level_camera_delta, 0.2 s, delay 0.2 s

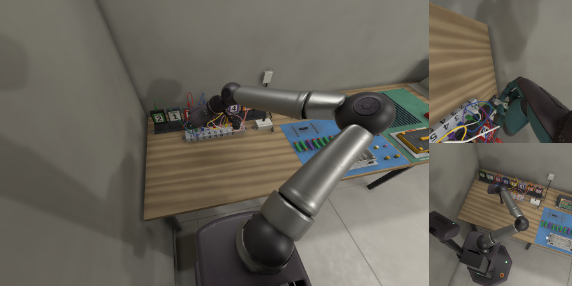R -75 547 530, -23 80 56, -83 13 -54, 0, tips 18 36 105, 19 56 108, 7 45 62, -10 43 55, -22 42 50. Base. Camera 759, 0 79 61, 100 0 0

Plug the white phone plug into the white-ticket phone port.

R453491518515508508501t502517491i504481486m500500500r500499499l500500500 B500500500
